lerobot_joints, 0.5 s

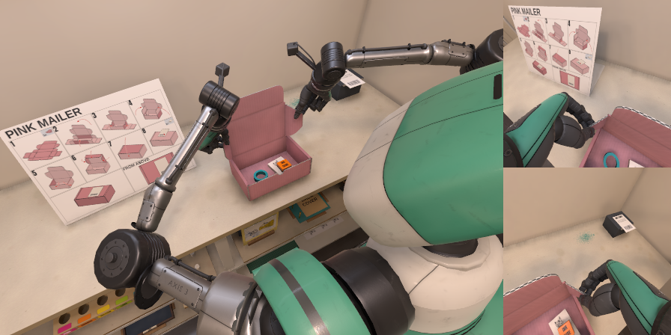R joints 132 42 -106 106 86 -82 126, 563 -108 168, 8 43 -90, 56 -76 -32, 0, tips 15 37 124, 23 50 124, 7 51 124, -10 41 56, -22 41 51. L joints 91 44 -58 109 62 -106 115, 564 140 169, 9 -44 -89, -57 -76 32, 0, tips 14 -37 124, 21 -50 125, 6 -50 124, -10 -41 57, -22 -41 52. Torso joints 150. Base. Camera 61 274 678, 58 -25 -77, -45 -89 -5
{"right_j1.pos": 132.3, "right_j2.pos": 41.8, "right_j3.pos": -106.5, "right_j4.pos": 106.4, "right_j5.pos": 86.1, "right_j6.pos": -81.7, "right_j7.pos": 126.0, "right_grip.pos": 0, "right_thumb_x.pos": 15.2, "right_thumb_y.pos": 37.4, "right_thumb_z.pos": 123.8, "right_index_x.pos": 23.4, "right_index_y.pos": 49.7, "right_index_z.pos": 124.2, "right_middle_x.pos": 6.8, "right_middle_y.pos": 50.7, "right_middle_z.pos": 124.5, "right_ring_x.pos": -9.6, "right_ring_y.pos": 41.2, "right_ring_z.pos": 56.5, "right_little_x.pos": -21.7, "right_little_y.pos": 41.1, "right_little_z.pos": 51.3, "left_j1.pos": 90.9, "left_j2.pos": 43.5, "left_j3.pos": -58.0, "left_j4.pos": 108.7, "left_j5.pos": 61.9, "left_j6.pos": -105.9, "left_j7.pos": 115.0, "left_grip.pos": 0, "left_thumb_x.pos": 14.2, "left_thumb_y.pos": -37.4, "left_thumb_z.pos": 124.0, "left_index_x.pos": 21.3, "left_index_y.pos": -49.7, "left_index_z.pos": 124.8, "left_middle_x.pos": 5.8, "left_middle_y.pos": -50.3, "left_middle_z.pos": 124.1, "left_ring_x.pos": -10.1, "left_ring_y.pos": -41.4, "left_ring_z.pos": 57.0, "left_little_x.pos": -21.7, "left_little_y.pos": -41.5, "left_little_z.pos": 51.6, "t1.pos": 149.5, "forward.pos": 0.0, "left.pos": 0.0, "turn_left.pos": 0.0}

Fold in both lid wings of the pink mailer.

{"right_j1.pos": 131.8, "right_j2.pos": 37.0, "right_j3.pos": -105.4, "right_j4.pos": 105.2, "right_j5.pos": 91.2, "right_j6.pos": -85.7, "right_j7.pos": 149.0, "right_grip.pos": 0, "right_thumb_x.pos": 20.2, "right_thumb_y.pos": 65.4, "right_thumb_z.pos": 111.0, "right_index_x.pos": 20.3, "right_index_y.pos": 40.6, "right_index_z.pos": 120.2, "right_middle_x.pos": 4.8, "right_middle_y.pos": 35.7, "right_middle_z.pos": 116.5, "right_ring_x.pos": -10.6, "right_ring_y.pos": 43.2, "right_ring_z.pos": 55.5, "right_little_x.pos": -21.8, "right_little_y.pos": 42.3, "right_little_z.pos": 50.9, "left_j1.pos": 98.4, "left_j2.pos": 40.5, "left_j3.pos": -66.8, "left_j4.pos": 107.6, "left_j5.pos": 69.7, "left_j6.pos": -108.1, "left_j7.pos": 142.0, "left_grip.pos": 0, "left_thumb_x.pos": 19.4, "left_thumb_y.pos": -65.4, "left_thumb_z.pos": 111.5, "left_index_x.pos": 19.7, "left_index_y.pos": -37.3, "left_index_z.pos": 119.0, "left_middle_x.pos": 4.8, "left_middle_y.pos": -37.3, "left_middle_z.pos": 117.2, "left_ring_x.pos": -10.4, "left_ring_y.pos": -41.7, "left_ring_z.pos": 56.8, "left_little_x.pos": -21.5, "left_little_y.pos": -41.7, "left_little_z.pos": 51.3, "t1.pos": 147.7, "forward.pos": 0.1, "left.pos": 0.0, "turn_left.pos": 0.0}
